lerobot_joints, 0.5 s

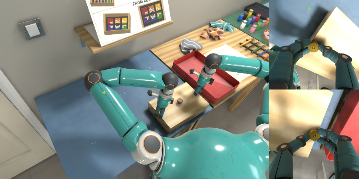R joints 124 63 -69 115 103 -95 122, 452 -106 80, 3 -1 -100, 76 -65 3, 15, tips 0 -17 145, 12 17 146, -12 14 146. L joints 130 70 -71 138 -68 89 67, 334 122 81, -1 0 -100, 86 -51 -1, 16, tips 0 18 145, 12 -15 146, -12 -16 146. Torso joints 314. Base. Camera -139 320 862, 62 -8 -78, -8 -100 3
{"right_j1.pos": 123.6, "right_j2.pos": 62.7, "right_j3.pos": -69.1, "right_j4.pos": 115.5, "right_j5.pos": 102.6, "right_j6.pos": -95.5, "right_j7.pos": 122.4, "right_grip.pos": 12, "right_thumb_x.pos": 0.0, "right_thumb_y.pos": -17.3, "right_thumb_z.pos": 144.9, "right_index_x.pos": 11.5, "right_index_y.pos": 16.7, "right_index_z.pos": 145.9, "right_middle_x.pos": -11.5, "right_middle_y.pos": 13.6, "right_middle_z.pos": 145.9, "left_j1.pos": 130.0, "left_j2.pos": 70.3, "left_j3.pos": -70.9, "left_j4.pos": 138.3, "left_j5.pos": -67.8, "left_j6.pos": 88.5, "left_j7.pos": 67.2, "left_grip.pos": 13, "left_thumb_x.pos": 0.0, "left_thumb_y.pos": 17.8, "left_thumb_z.pos": 144.7, "left_index_x.pos": 11.5, "left_index_y.pos": -14.6, "left_index_z.pos": 146.3, "left_middle_x.pos": -11.5, "left_middle_y.pos": -16.3, "left_middle_z.pos": 146.0, "t1.pos": 313.5, "forward.pos": 0.0, "left.pos": 0.0, "turn_left.pos": 0.0}

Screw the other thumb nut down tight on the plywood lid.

{"right_j1.pos": 123.4, "right_j2.pos": 62.6, "right_j3.pos": -69.5, "right_j4.pos": 115.7, "right_j5.pos": 102.0, "right_j6.pos": -95.3, "right_j7.pos": 122.7, "right_grip.pos": 0, "right_thumb_x.pos": 0.0, "right_thumb_y.pos": 3.1, "right_thumb_z.pos": 136.5, "right_index_x.pos": 11.5, "right_index_y.pos": -4.1, "right_index_z.pos": 136.2, "right_middle_x.pos": -11.5, "right_middle_y.pos": -4.2, "right_middle_z.pos": 137.2, "left_j1.pos": 127.9, "left_j2.pos": 69.6, "left_j3.pos": -68.5, "left_j4.pos": 137.8, "left_j5.pos": -67.8, "left_j6.pos": 90.1, "left_j7.pos": 46.1, "left_grip.pos": 1, "left_thumb_x.pos": 0.0, "left_thumb_y.pos": 1.9, "left_thumb_z.pos": 138.8, "left_index_x.pos": 11.5, "left_index_y.pos": -2.5, "left_index_z.pos": 141.2, "left_middle_x.pos": -11.5, "left_middle_y.pos": -4.3, "left_middle_z.pos": 141.0, "t1.pos": 313.5, "forward.pos": 0.0, "left.pos": 0.0, "turn_left.pos": 0.0}
